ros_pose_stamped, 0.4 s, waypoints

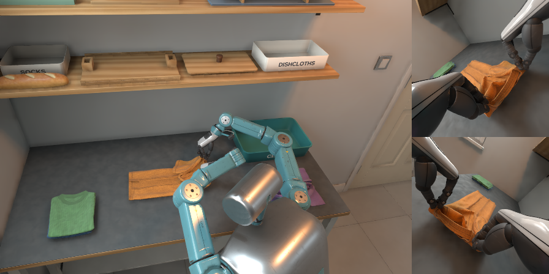R 643 -221 882, -15 9 -98, 51 86 0, 0, tips 14 39 125, 21 44 124, 3 48 126. L 536 -134 882, 11 -13 -99, -77 -64 0, 0, tips 16 -38 125, 21 -49 125, 5 -48 126. Base. Camera -98 612 1950, 51 -57 -64, -70 -71 7
right_pose: {position: {x: 0.6431, y: -0.2215, z: 0.8825}, orientation: {x: -0.261, y: -0.961, z: -0.024, w: 0.086}}
right_gripper: {position: 0.0000}
right_thumb: {thumb_x: 0.0137, thumb_y: 0.0395, thumb_z: 0.1248}
right_index: {index_x: 0.0205, index_y: 0.0444, index_z: 0.1236}
right_middle: {middle_x: 0.0030, middle_y: 0.0482, middle_z: 0.1259}
left_pose: {position: {x: 0.5365, y: -0.1336, z: 0.8815}, orientation: {x: 0.903, y: -0.421, z: 0.077, w: 0.037}}
left_gripper: {position: 0.0000}
left_thumb: {thumb_x: 0.0160, thumb_y: -0.0379, thumb_z: 0.1245}
left_index: {index_x: 0.0213, index_y: -0.0495, index_z: 0.1254}
left_middle: {middle_x: 0.0053, middle_y: -0.0475, middle_z: 0.1255}
base: {forward: 0.0000, left: 0.0000, turn_left: 0.000}

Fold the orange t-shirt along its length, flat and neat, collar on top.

right_pose: {position: {x: 0.6421, y: -0.2224, z: 0.8719}, orientation: {x: -0.261, y: -0.961, z: -0.024, w: 0.086}}
right_gripper: {position: 0.0004}
right_thumb: {thumb_x: 0.0197, thumb_y: 0.0759, thumb_z: 0.1057}
right_index: {index_x: 0.0185, index_y: 0.0261, index_z: 0.1133}
right_middle: {middle_x: 0.0056, middle_y: 0.0345, middle_z: 0.1183}
left_pose: {position: {x: 0.5355, y: -0.1345, z: 0.8710}, orientation: {x: 0.903, y: -0.421, z: 0.077, w: 0.037}}
left_thumb: {thumb_x: 0.0193, thumb_y: -0.0729, thumb_z: 0.1062}
left_index: {index_x: 0.0182, index_y: -0.0252, index_z: 0.1126}
left_middle: {middle_x: 0.0049, middle_y: -0.0358, middle_z: 0.1184}
base: {forward: -0.0001, left: -0.0002, turn_left: 0.000}
